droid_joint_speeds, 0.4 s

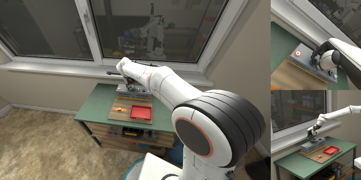R joints -51 15 93 -42 51 37, 515 478 143, 0 0 -100, 96 30 0, 0, tips 3 52 177, 38 81 178, 9 64 115, -15 57 103, -31 56 92. Torso joints 353. Camera 16 192 644, 66 30 -69, 41 -91 0

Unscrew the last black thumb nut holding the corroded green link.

[0.00, 0.00, 0.00, 0.00, 0.00, 0.00, 0.89, 0.031, -0.028, 0.001, -0.029, 0.026, 0.000, 0.000, 0.000, 0.000, 0.000, 0.000, 0.000, 0.000, 0.000, 0.000, 0.000]
